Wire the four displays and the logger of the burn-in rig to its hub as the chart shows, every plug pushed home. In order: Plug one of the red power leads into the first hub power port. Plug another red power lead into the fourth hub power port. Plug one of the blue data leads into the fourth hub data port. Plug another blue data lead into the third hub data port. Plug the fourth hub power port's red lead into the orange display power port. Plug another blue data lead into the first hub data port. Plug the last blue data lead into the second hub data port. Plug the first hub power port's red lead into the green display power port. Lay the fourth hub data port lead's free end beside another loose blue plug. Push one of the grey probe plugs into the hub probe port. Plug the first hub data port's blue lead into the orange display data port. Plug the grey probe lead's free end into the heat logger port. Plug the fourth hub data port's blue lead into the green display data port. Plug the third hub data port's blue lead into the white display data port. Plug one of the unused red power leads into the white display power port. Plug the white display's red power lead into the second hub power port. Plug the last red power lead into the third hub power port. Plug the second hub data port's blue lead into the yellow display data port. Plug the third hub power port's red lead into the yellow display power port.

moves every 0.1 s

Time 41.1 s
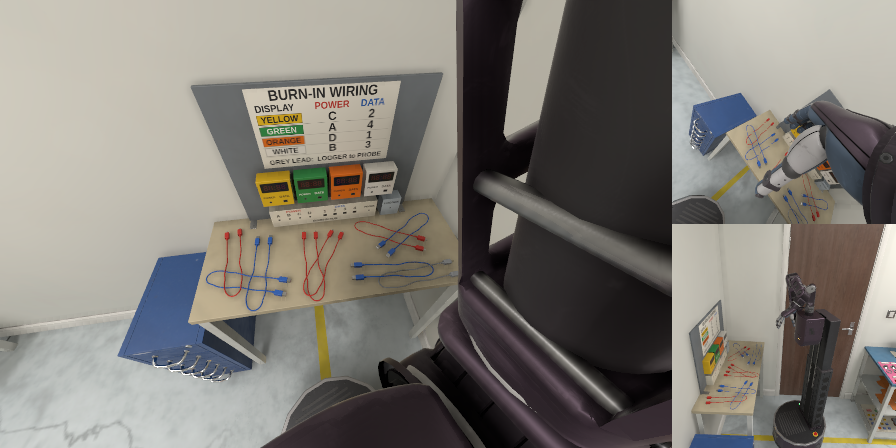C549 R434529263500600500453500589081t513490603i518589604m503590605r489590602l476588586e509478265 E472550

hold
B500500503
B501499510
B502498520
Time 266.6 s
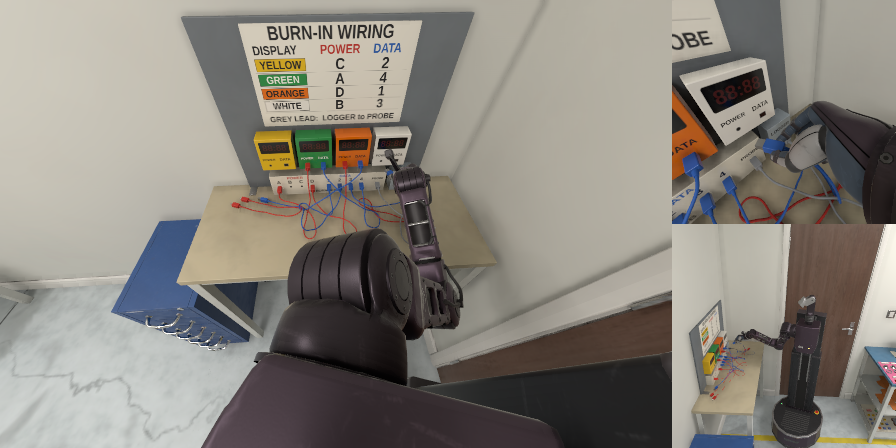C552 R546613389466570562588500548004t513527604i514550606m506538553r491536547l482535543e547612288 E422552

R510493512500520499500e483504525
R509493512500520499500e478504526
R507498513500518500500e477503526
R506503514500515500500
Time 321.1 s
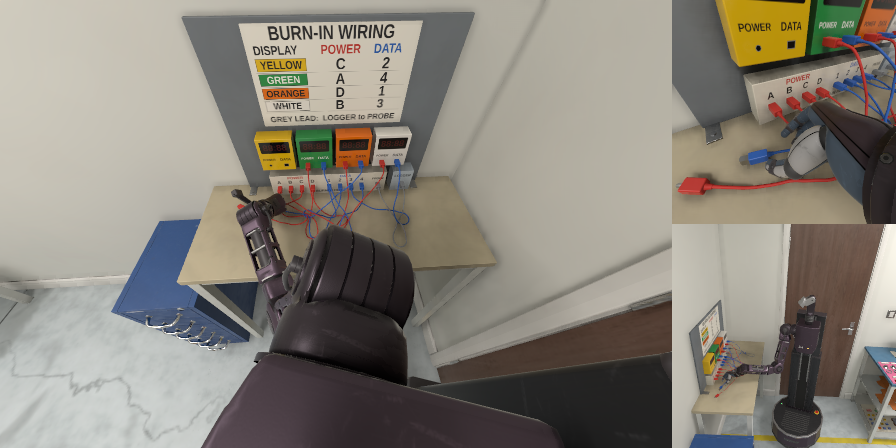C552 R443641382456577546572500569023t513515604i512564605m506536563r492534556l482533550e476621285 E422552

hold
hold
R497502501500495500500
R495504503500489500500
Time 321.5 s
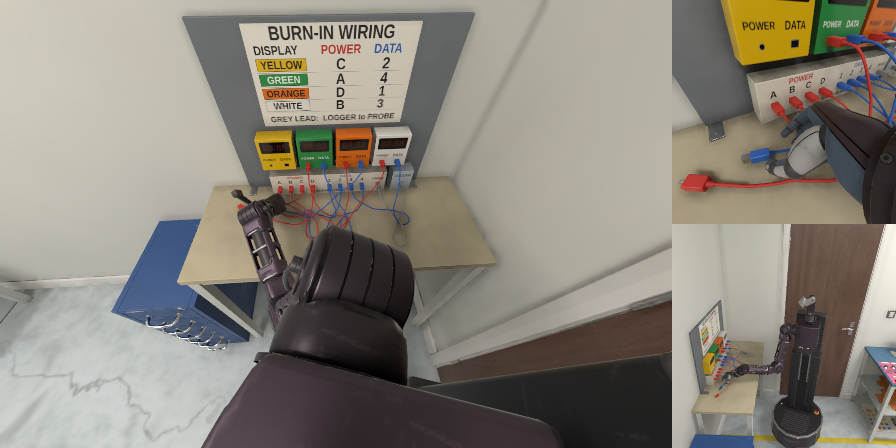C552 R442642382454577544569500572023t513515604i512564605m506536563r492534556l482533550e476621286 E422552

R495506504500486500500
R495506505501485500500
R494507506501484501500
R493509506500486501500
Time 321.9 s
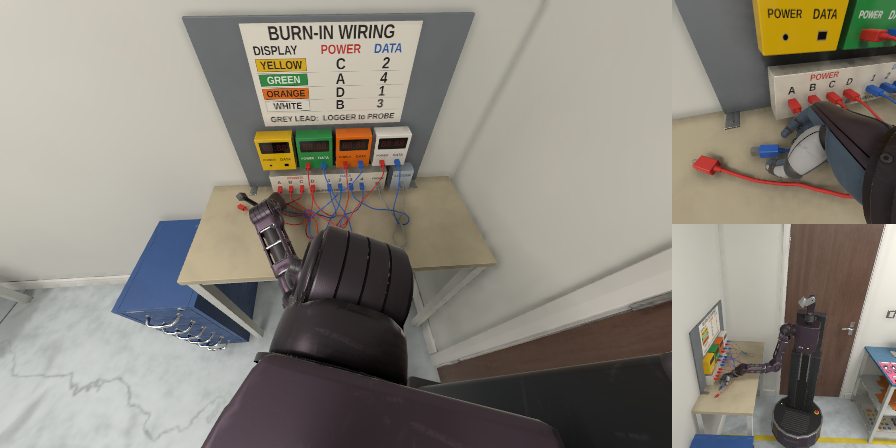C552 R439645385445576534552500586023t513515604i512564605m506536563r492534556l482533550e483623290 E422552

R494510504500491500500
R495509501500496500500
R498506500
hold
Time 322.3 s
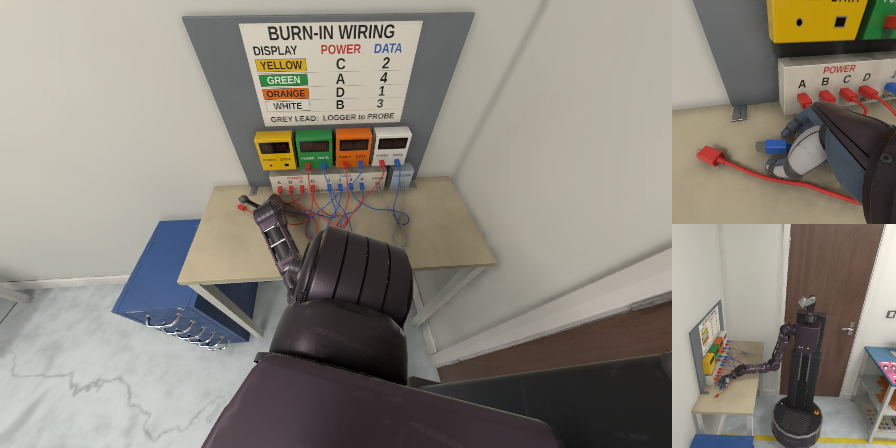C552 R437648386443576530547500588023t513515604i513564605m506536563r492534556l482533550e485622293 E422552

hold
R500501499500500500500t499504500i500495500
hold
R500500499t499505500i500495500
Rt499504500i500495500
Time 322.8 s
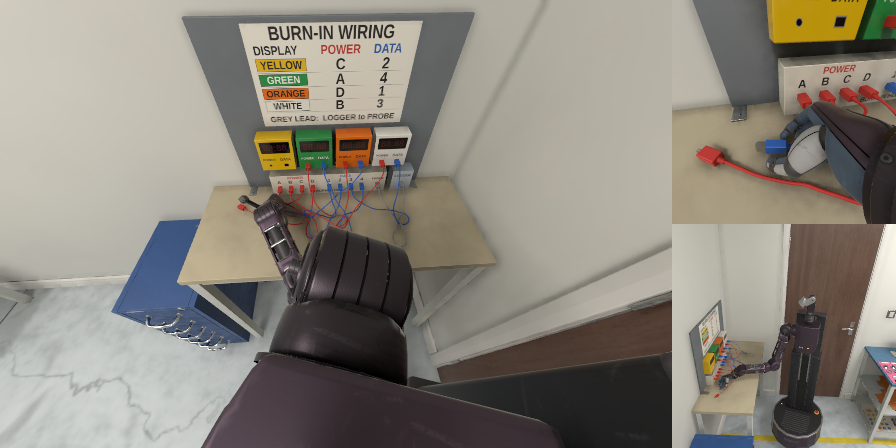C552 R437648386443576530546500589018t513518604i513560605m506536563r492534556l482533550e486622293 E422552

Rt499504500i500495500
Rt499504500i500495500
Rt499504500i500495500
Rt499504500i500495500
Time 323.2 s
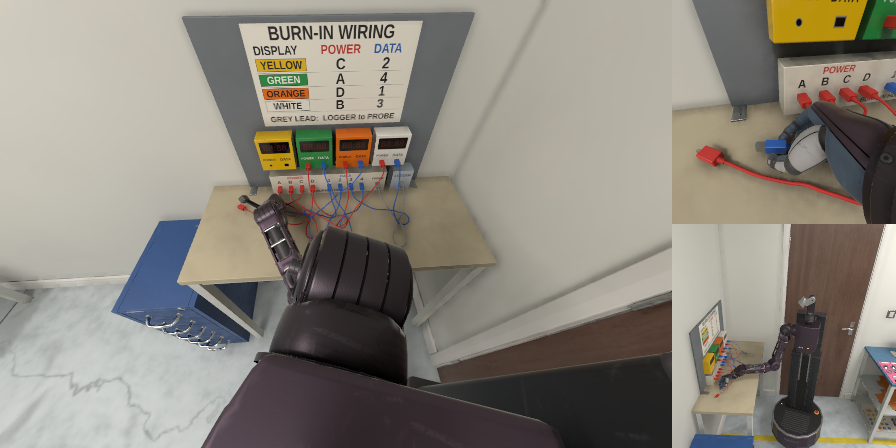C552 R438648386443576530547500588012t513522605i513555606m506536563r492534556l482533550e486622293 E422552

Rt499504500i500494500
Rt499505500i500494500
Rt499505500i501494500
Rt500505500i501494500
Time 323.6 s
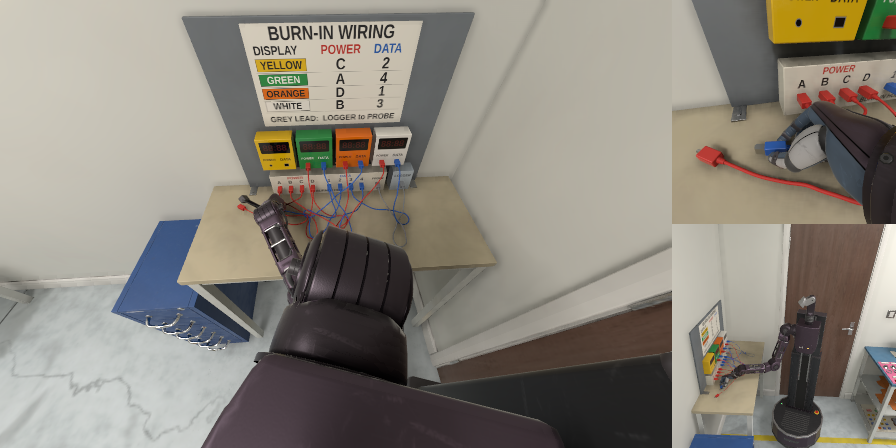C552 R438648386443576530547500588006t513525605i513550606m506536563r492534556l482533550e486622293 E422552

Rt500507498i502492497
Rt501517495i503482493m500500498r500500498l500500498
Rt502525490i505475488m500500497
Rt502526490i504475489r500500497l501500498
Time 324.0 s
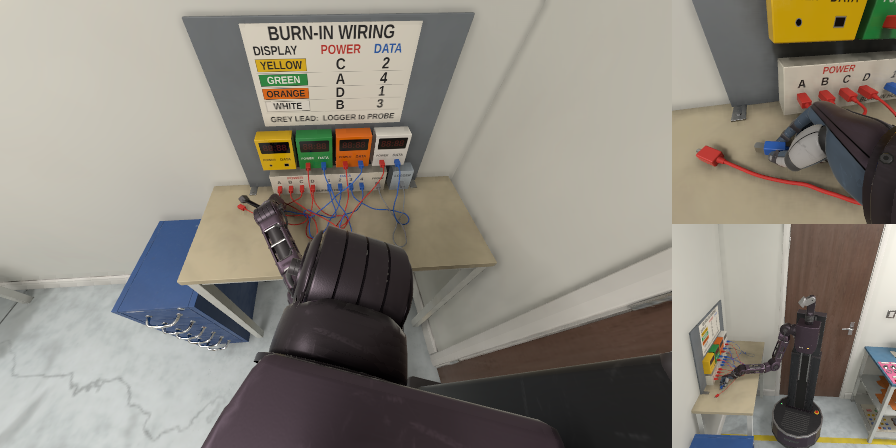C552 R438648386443576530547500588003t514526605i514547606m506536561r492534554l482533548e486623293 E422552

Rm500500497l501501498
Ri505476488m500500497r500500498
Rr500500498l500500498
Ri505475488m500500497r500500498l500500498
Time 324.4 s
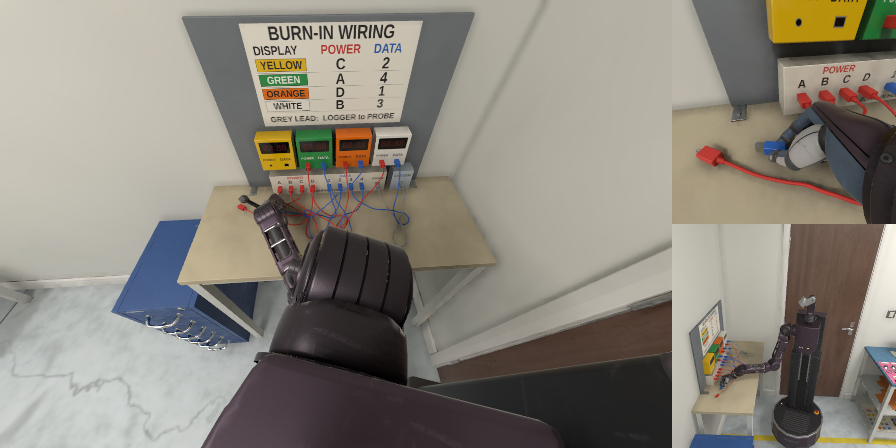C552 R438648386443576530547500588002t514526605i513546606m506536557r492534552l483534546e486622293 E422552

hold
Ri505476488m500500497r500500498l500500498
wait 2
R500499500m500501499r500501498l500501499
R500491499
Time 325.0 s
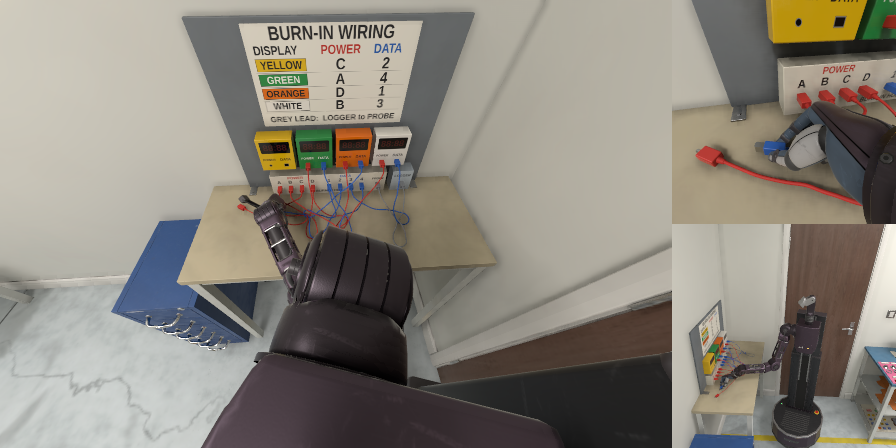C552 R438648386443576530547500588003t514526605i514546606m506537554r492534549l482534544e486622293 E422552

R499480499t501523491i504479490m500501499
R499467499t500517495i502485494r499501499l500501499e505498510
R501459500499501501500t500514496i502487496e508497517
R504460501494504503500t500515496i502486495e496494516
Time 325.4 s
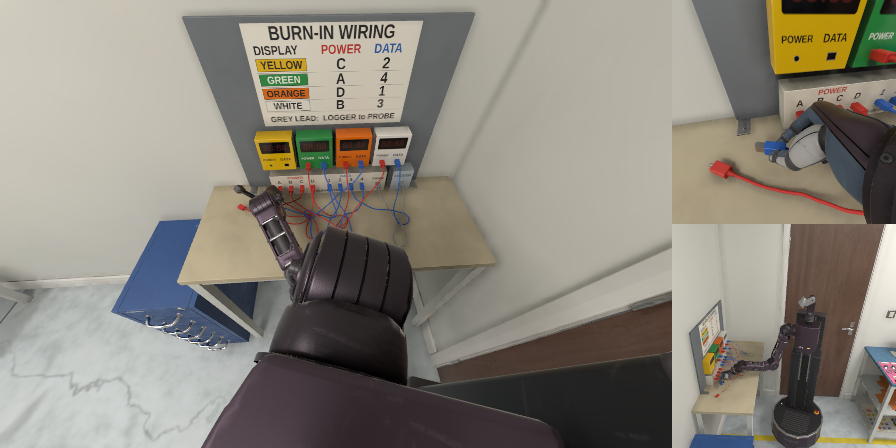C552 R438636386443576530547501588003t513526605i513547606m506538553r491535547l482535542e487622296 E422552

R507466501489507505500t501517494i503483493r500501500e482491512
R509476502486509506500t501520493i503481492e477489511
R510482503486511507500t502522492i504479491e467486506
R511485504486511508500t502524491i502477489e439475494
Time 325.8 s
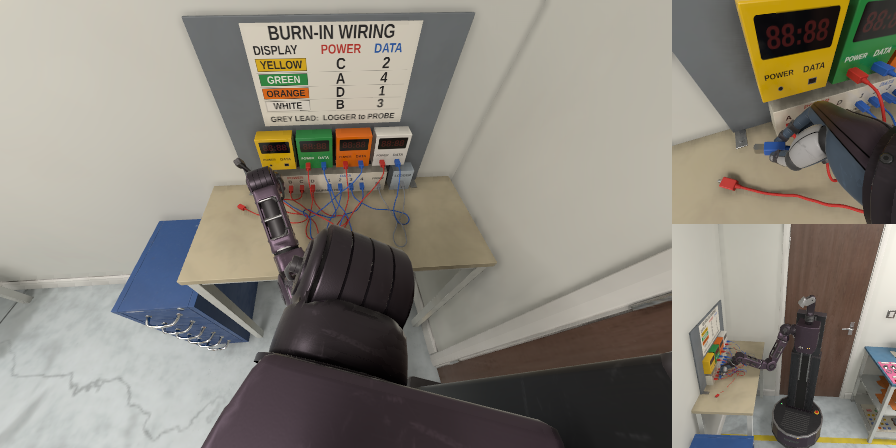C552 R441625387439576524557520580003t512527605i516547607m506538553r491536547l482535542e478617300 E422552

R511488501486511508500t504526489i502475487e423461491
R509491499486511508500e430452497
R509491499487511509500e445448506
R510491500487511509500e459448512
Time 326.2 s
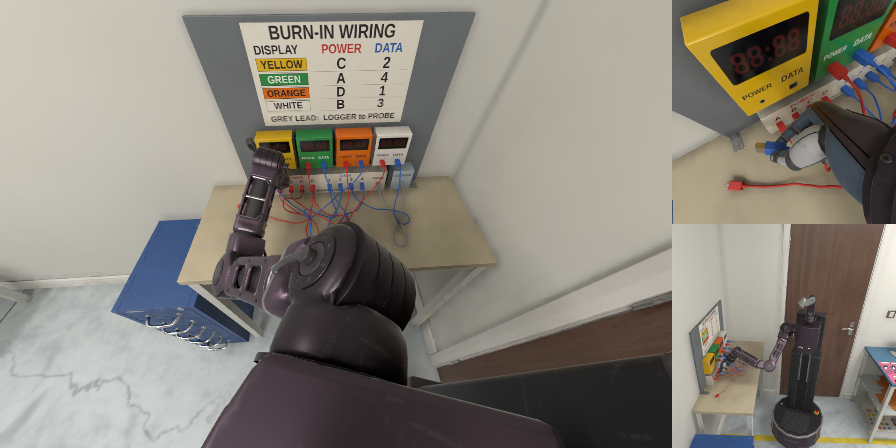C552 R446620387433571520564543564002t512527605i514547606m506538553r491536547l482535542e451600299 E422552

R511490501488511509500e470449516
R511490501488511510500e479452519
R510491500489511510500e486455520
R511491500489511511500t505525490i504475488e491458520
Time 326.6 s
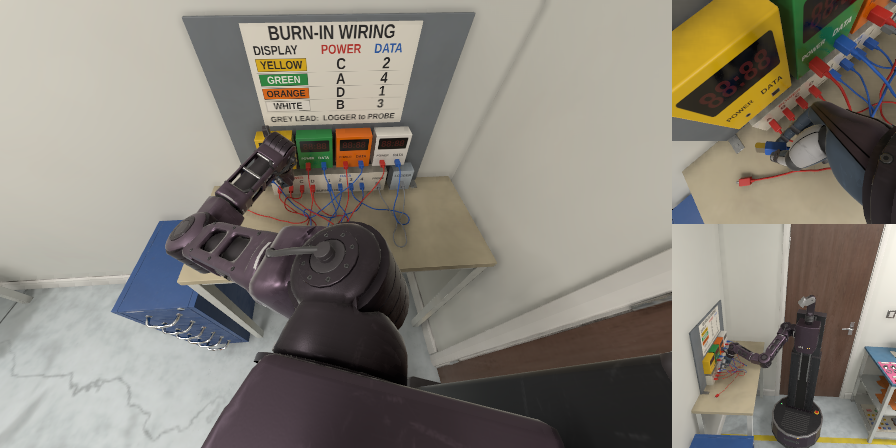C552 R450617388425564519564562545002t512527605i514547606m506538553r491536547l482535542e441580305 E422552

R511491500490511511500e496460521
R511492500490511511500e500462521
R510492500490511512500e503466519
R510492500491512513500e506469519
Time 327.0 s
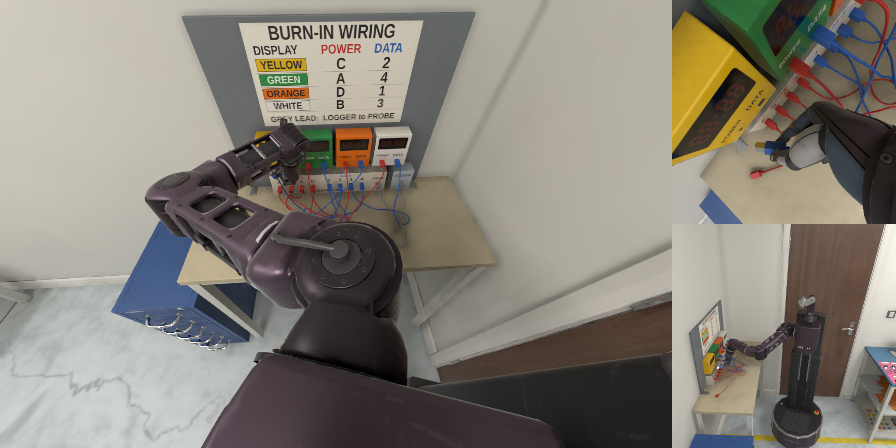C552 R454613388419553523558578525002t512527605i514547606m506538553r491536547l482535542e440564314 E422552

R511493500491512513500t505522492i503478490e509469520
R511493500492511513500t504516495i502485494e511472519
R511493500493511513500t504513496i501487495e513473519
R511494499493511513500e514474518
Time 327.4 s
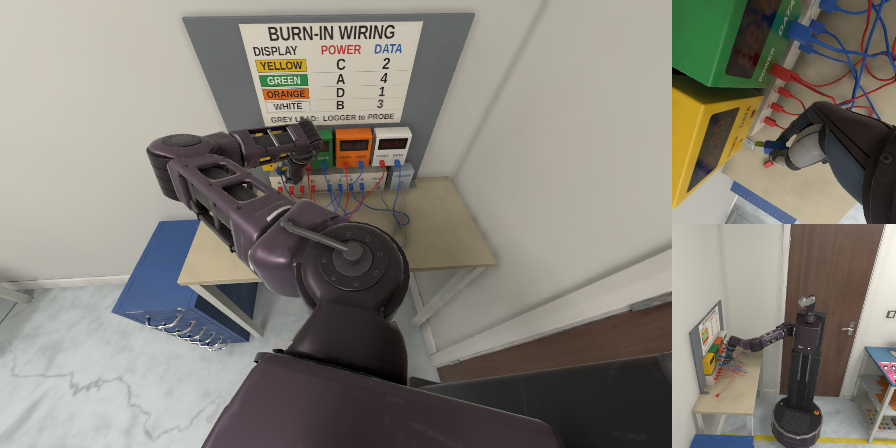C552 R458610389414540532544589507003t514527605i514547606m506538553r491536547l482535542e444552321 E422552

R510495499493511513500e517473518
R509494499494512514500t501515496i502485495e519473518
R510495499495512514500t500513496i502486495e521475517
R510495500496512514500e524474517
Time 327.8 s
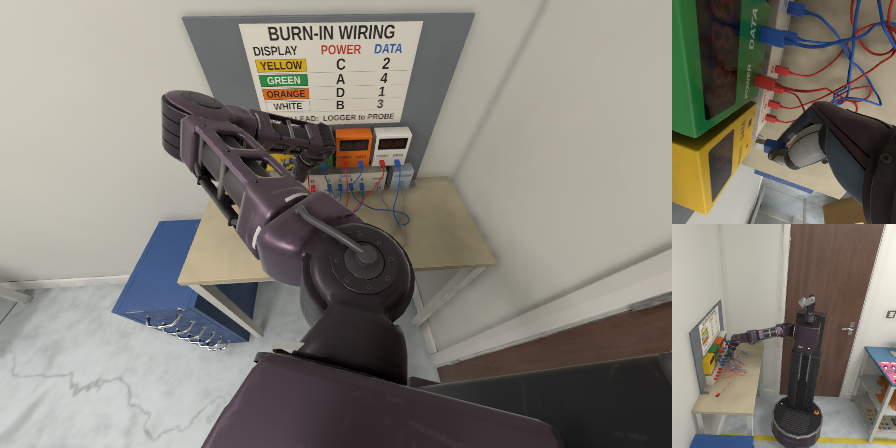C552 R462608390414526544525597493003t515527605i513548607m506538553r491536547l482535542e451541328 E422552

R509500499496511514500e525481517
R508507499496511514500e527488518
R507515499497510512500e529495519
R500522502498506507500e529498518
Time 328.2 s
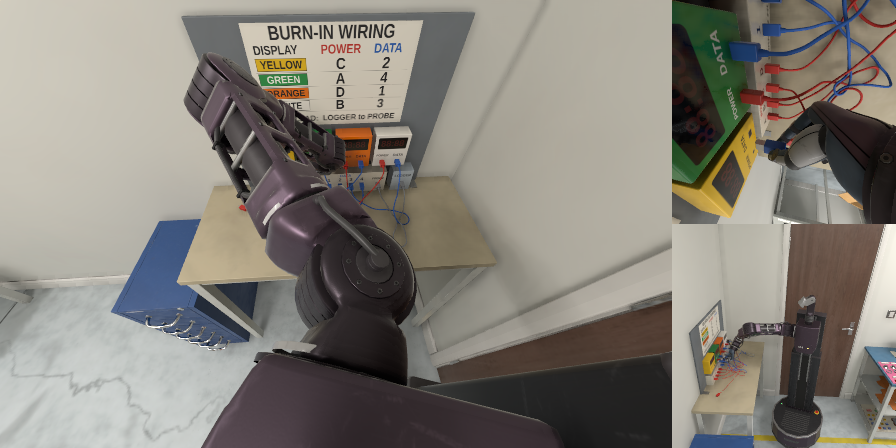C552 R465610390418512557504599485003t515527605i513547606m506538553r491536547l482535542e462534336 E422552

R492523505t501516495i503484494e524501514
R486514506500500500500t501518494i504482493e512502507
R487504505t501520493i504480492
R491499502t500518494i503482493
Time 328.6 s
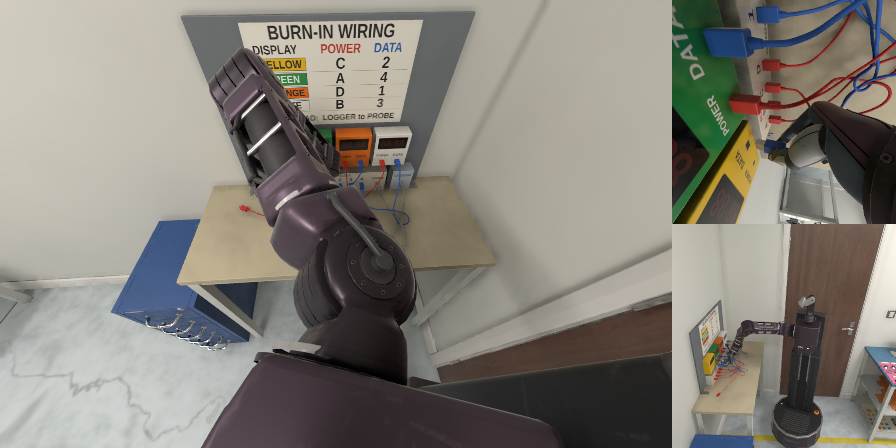C552 R461617393419510558501599485003t515527605i513547606m506538553r491536547l482535542e468535339 E422552

R497499500t500513496i503486495
Ri502486495
hold
Rt502513496
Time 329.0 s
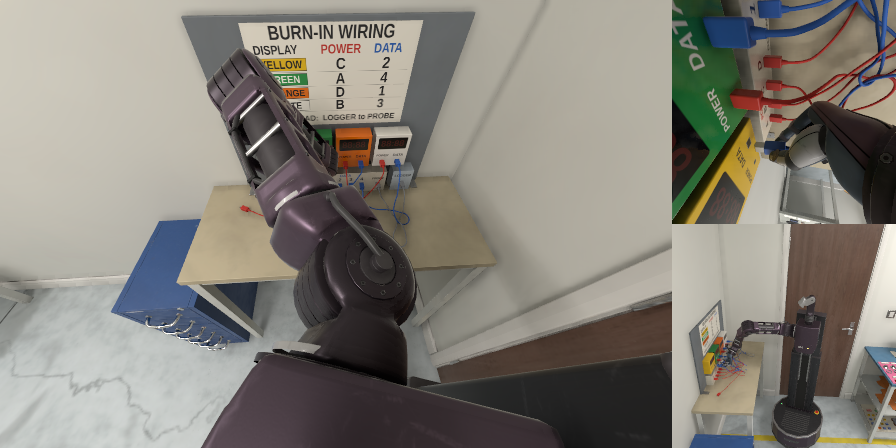C552 R460617393419510558502599485003t513527605i515547607m506538553r491536547l482535542e468535339 E422552

hold
hold
hold
hold
hold
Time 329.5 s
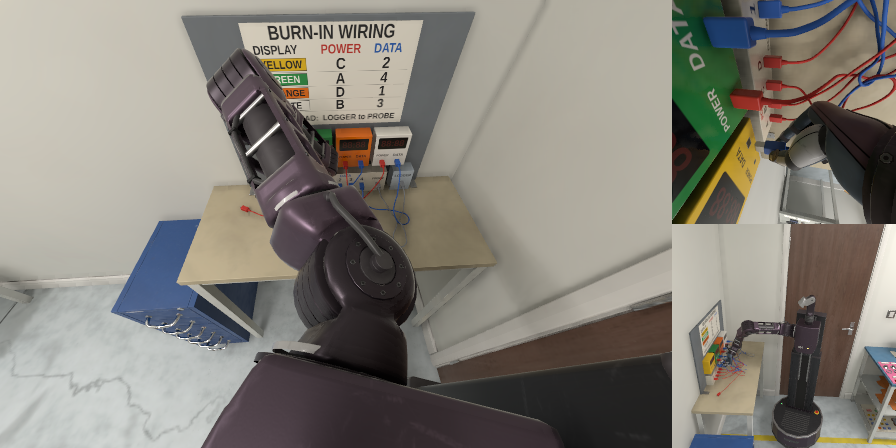C552 R460616393419510558502599485003t513527605i514547607m506538553r491536547l482535542e468535339 E422552

R500500500497500501500
R501501502495500502500
R501500505
R500499506499500501500
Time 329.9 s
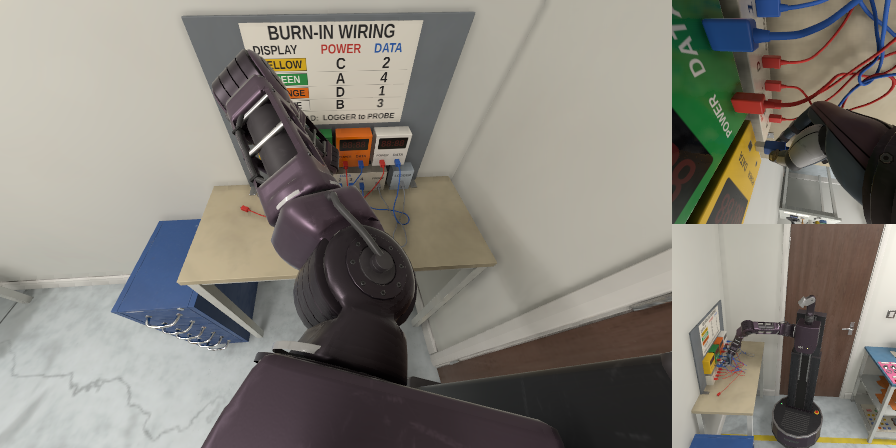C552 R460617394419511557500598480003t513527605i514547607m506538553r491536547l482535542e469535339 E422552

R500499506
R500499505
R500499503t503514496
hold
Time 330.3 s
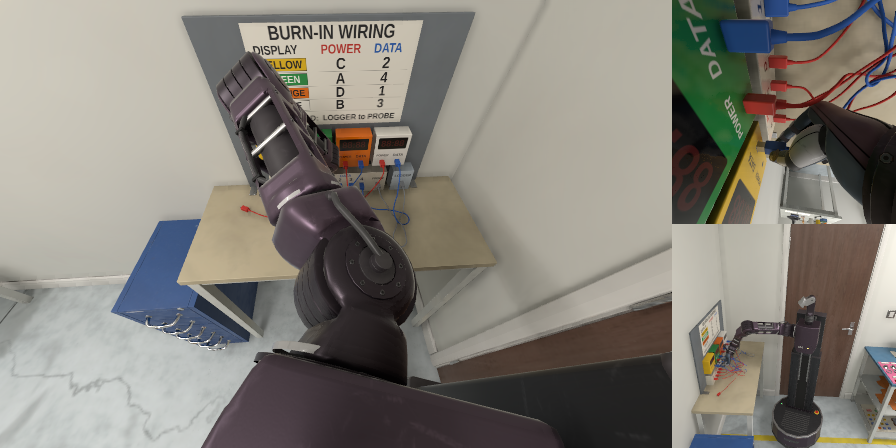C552 R460617397419511557499598480003t513527605i514547607m506538553r491536547l482535542e470536340 E422552

Rt504516495i502484494
Rt504518494i502481493
R500499501t504523491i503477489l500500501
R500498502t505530486i505468482
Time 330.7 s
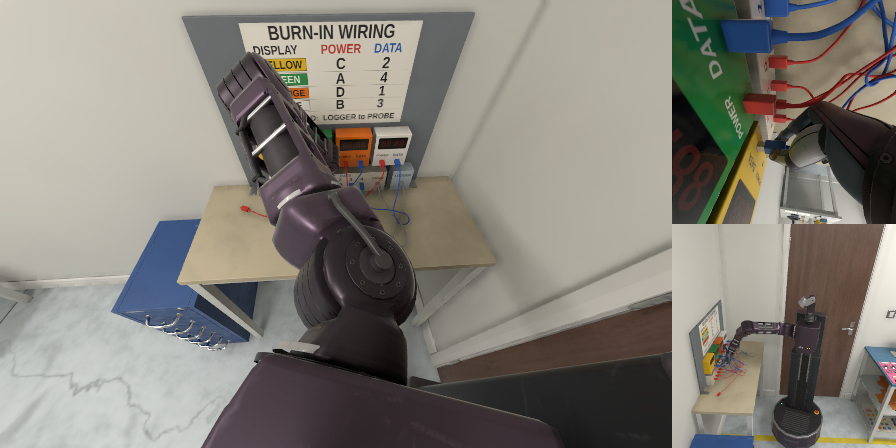C552 R460617397419511557499598480002t514528605i516548607m506538553r491536547l482535542e470536340 E422552

R500497503t506533483i505465478
R500497504
R500497505i507467480
R499498506
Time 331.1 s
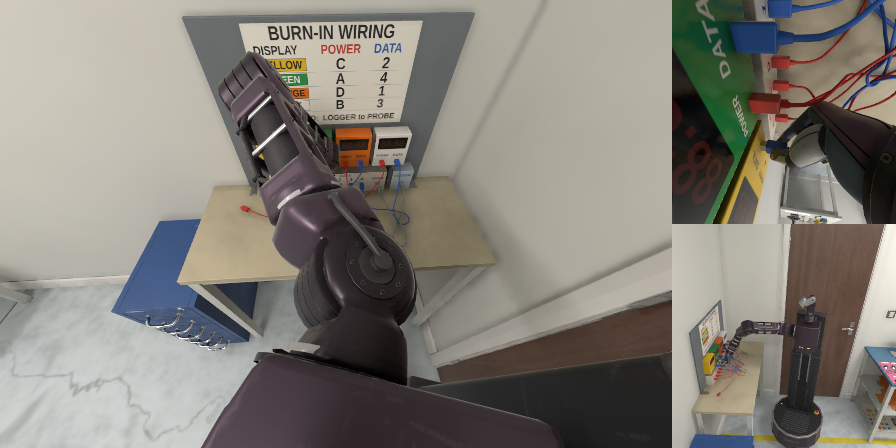C552 R460616398419511557499598480001t513529605i513548606m506538553r491536547l481535543e470536341 E422552

R499498506
R499497506
R499497507
R498497507t508530485i508465480
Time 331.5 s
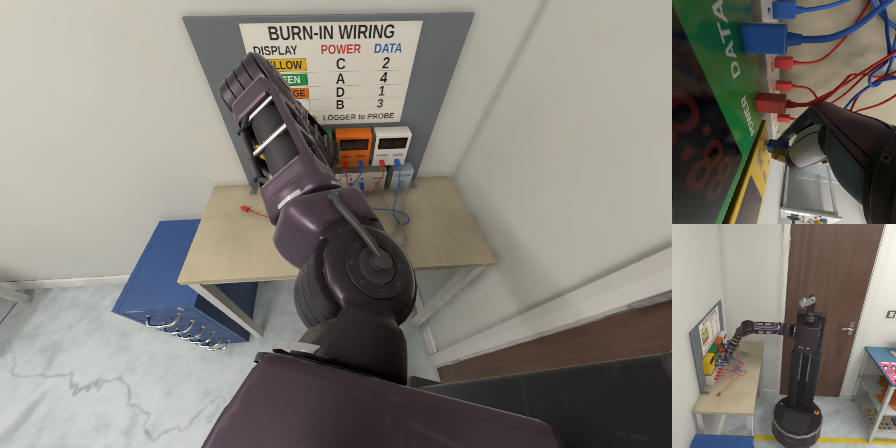C552 R460616400419512557500598479000t511531604i513549607m506538553r491536547l481535543e471536341 E422552

R498497508
R498497509
R498497509t506529485i508463479
R497497508
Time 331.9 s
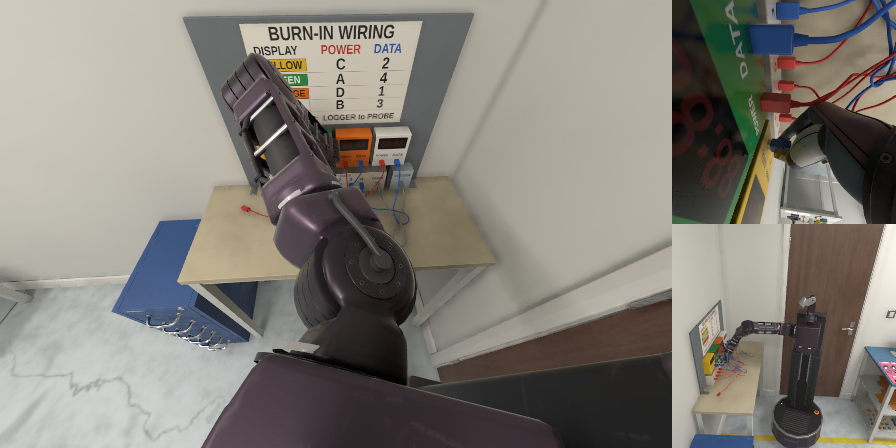C552 R460615401419512557500598479000t509533603i513552607m506538553r491536547l481535543e471537342 E422552

hold
hold
hold
R499498501t507524487i507464481
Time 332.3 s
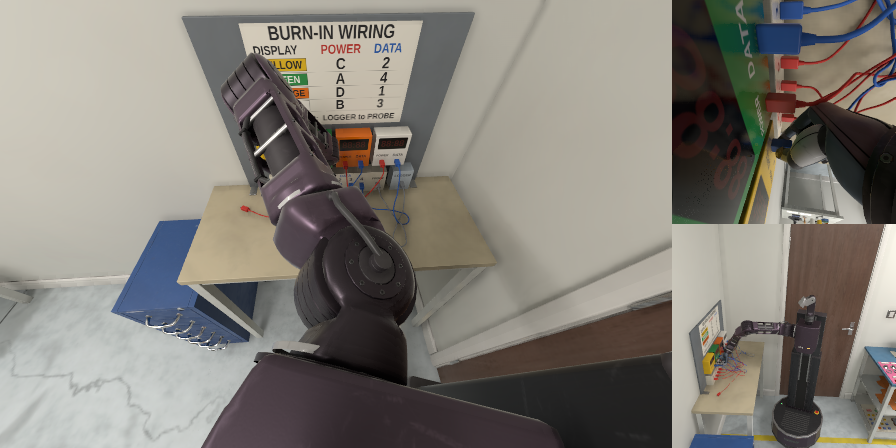C552 R460615401419512557500598479000t508534603i513552607m506538553r491536547l481535543e471536341 E422552

R500500500500500501500t503511496i503482495
Rt500499500i500501500
R502499499500500500500t500498500i499503500
R508498495501500499500t500496500i499504499
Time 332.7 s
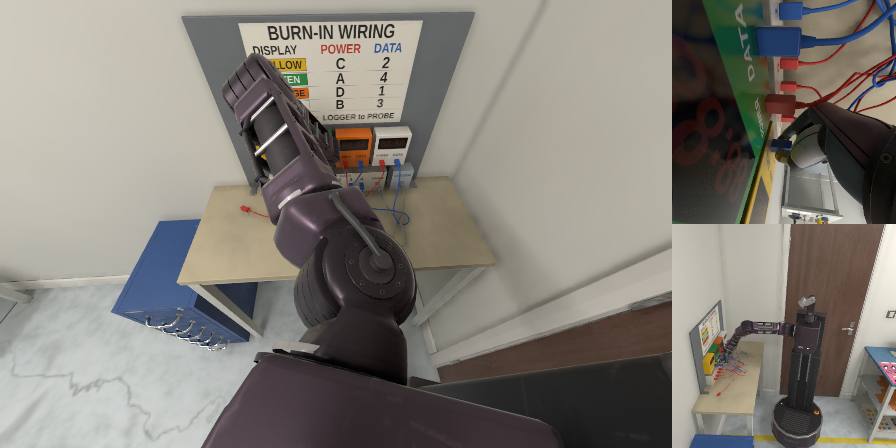C552 R461615401419512557499598479002t507532603i512555607m506538553r491536547l481535543e471537341 E422552

R515498491501500497500t502487501i499510498m500500502r500500501l500500501
R515497491502498491500t504487501i500509497m500500504r500498505l501498504
R509496493503497485500t504492501i500504499m500498505r500499503l500499503
R503495494504497482500i501498500m500499506r500498504l501498504
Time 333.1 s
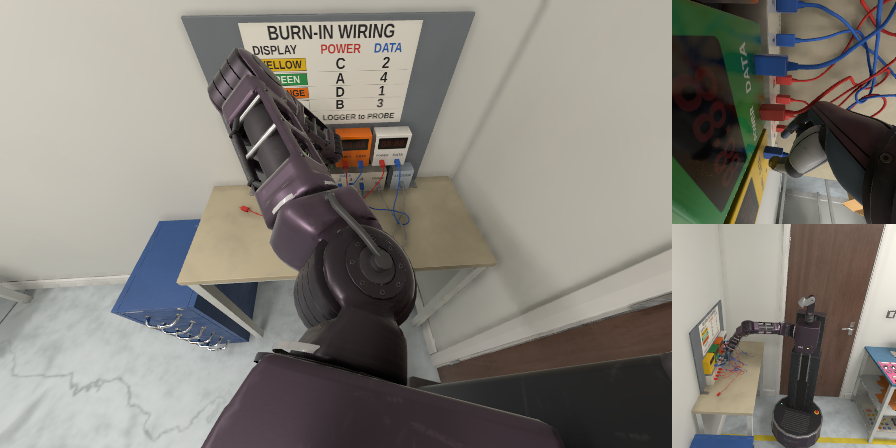C552 R465615398420522556515597482017t511520604i512562605m506536557r491535551l482534546e468535339 E422552

R500494495504497482500m499500505r500498503l500499503
R499494497504497482500t501500500l501499502
R498495497504497482500i500498500r500500502l500500501
R497495497504497482500m500500501l500500501
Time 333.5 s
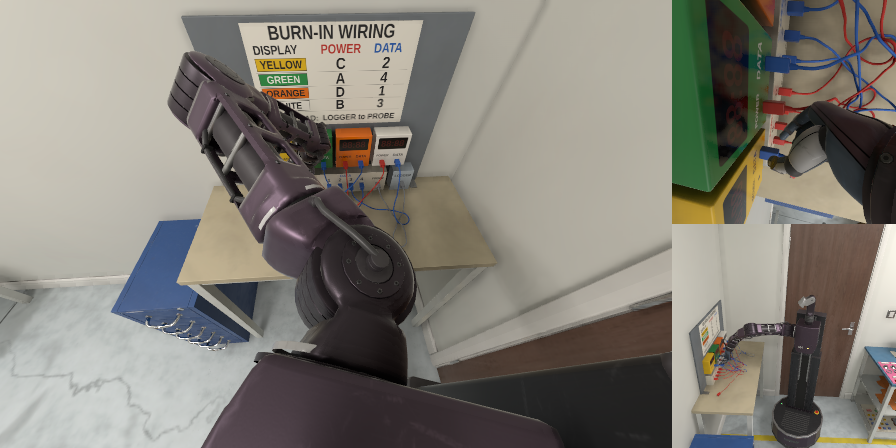C552 R465613397426540554541591489016t512520604i513559606m505537561r492533554l482533549e457533332 E422552

R496495497504497482500
R496495497504498482500r500500501
R496496497504498482500m500500501l501500501
R496496497504498482500
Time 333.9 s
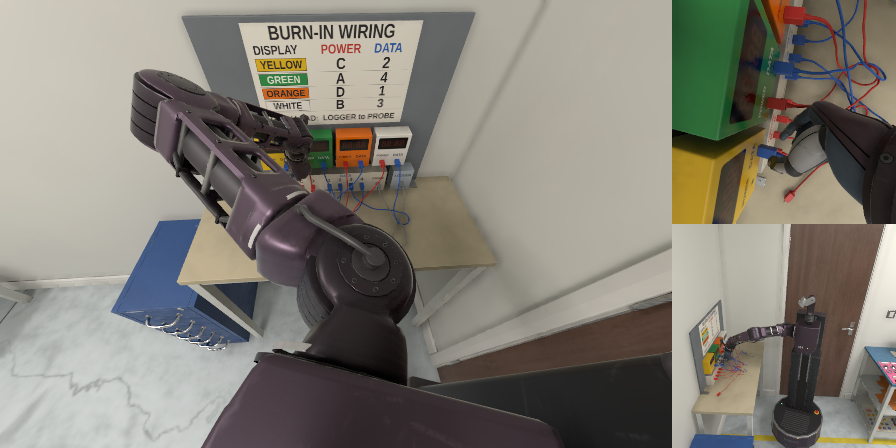C552 R464612396436555554563578495015t512520604i513559606m505536562r492533555l482533550e448535323 E422552

R496495497504498482500
R496495497504499482500e484508482
R496495497504499482500
R496496497504499482500
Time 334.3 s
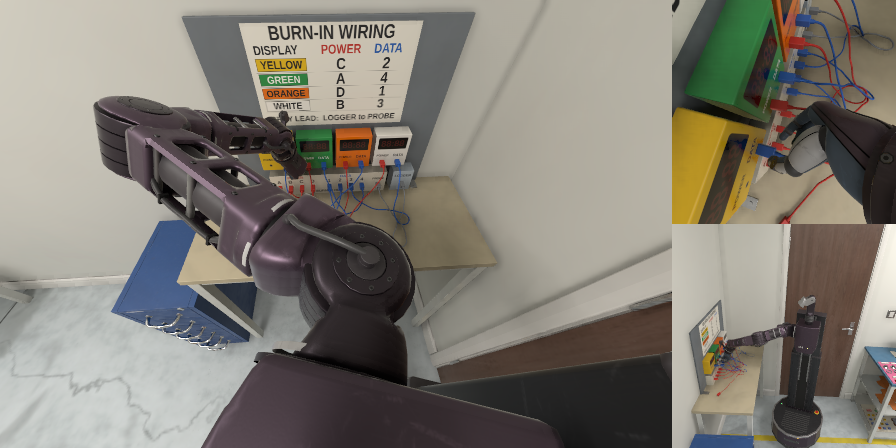C552 R463611395451567556581558501015t512520604i513559606m505536562r492533555l482533550e440539315 E422552

R496496497504499482500
R495496497503499482500
R495497497503499482500
R496497497504500482500
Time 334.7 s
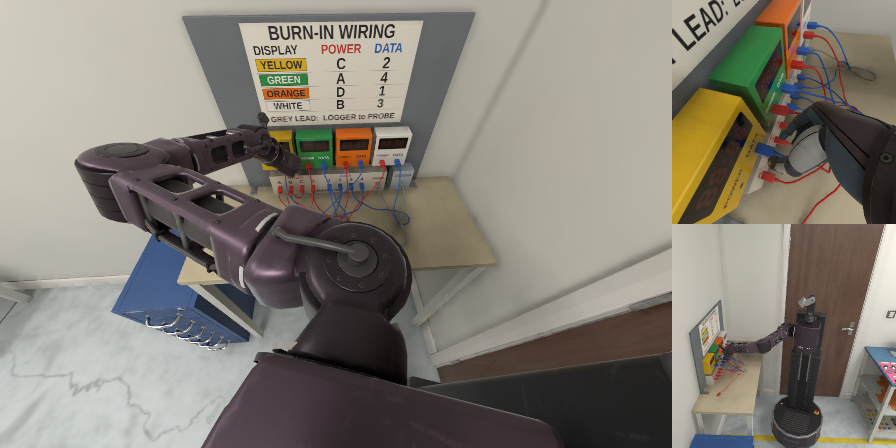C552 R462610395469575559594535504015t512520604i513559606m505536562r492533555l482533550e434548306 E422552

R496497497504500482500
R496497496504500481500
R497497497504500482500
R497497497504500485500
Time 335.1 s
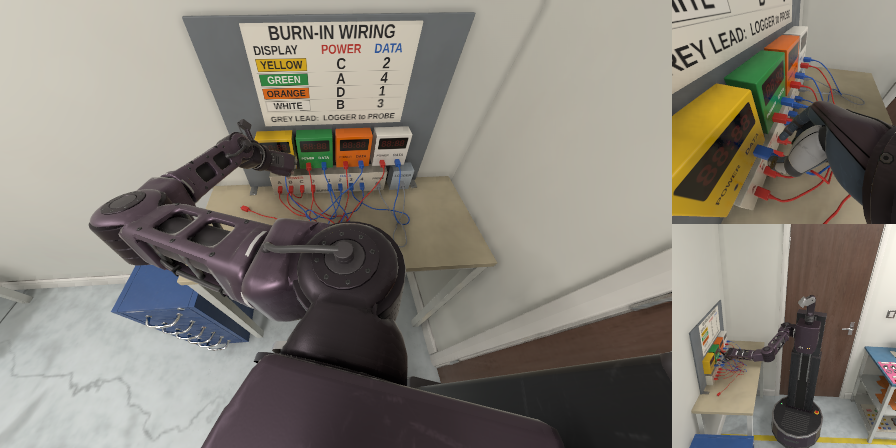C552 R461609394489577563599509506015t512520604i513559606m505536562r492533555l482533550e432562298 E422552

R497497498503500488500
R499498498501500493500
hold
hold
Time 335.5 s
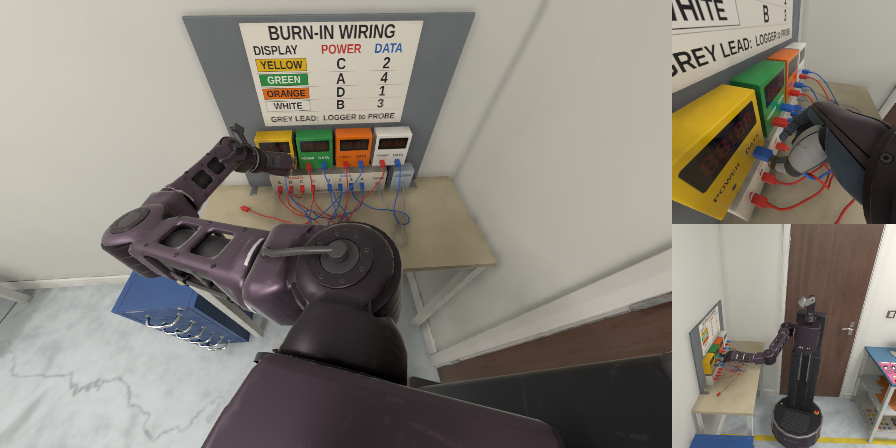C552 R460608394496577564600500506015t512520604i513559606m505536562r492533555l482533550e432568296 E422552

R497501498501496500500
R493503496501492500500e496494492
R488505493501487501500
R485506492501484501500e494486489
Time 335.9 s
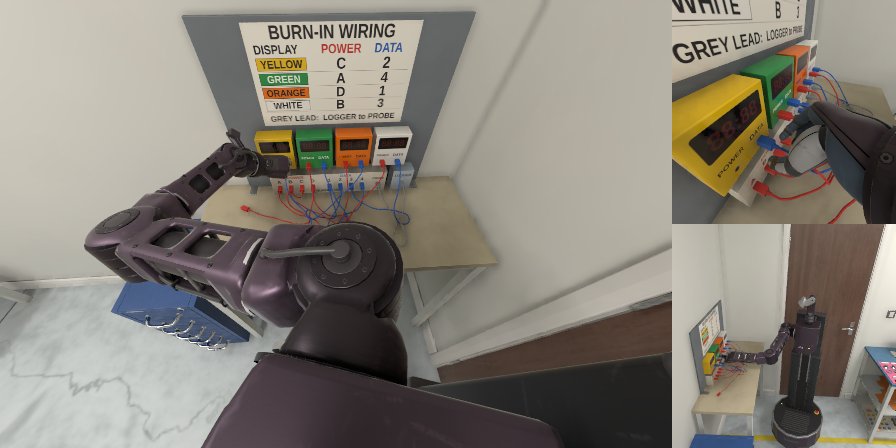C552 R456610392486576564598501520015t512520604i513559606m505536562r492533555l482533550e431566293 E422552

R484507491502482500500e494478493
R484508491502481500500e495465500
R484509492502481501500e499451512
R484509492501482500500e510437531
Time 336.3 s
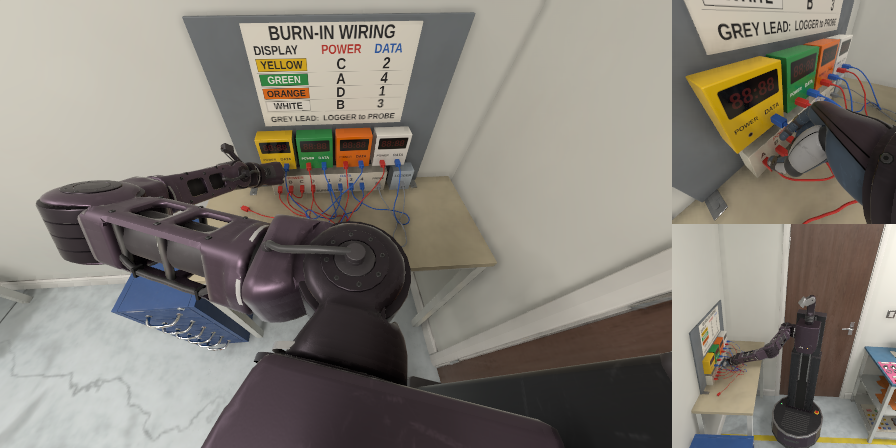C552 R449614389470574560589500545015t512520604i513559606m505536562r492533555l482533550e429553293 E422552

R483510491501482500500e522437546
R480511491501481501500
R479512492501480502500
R480513492502480502500e514495523
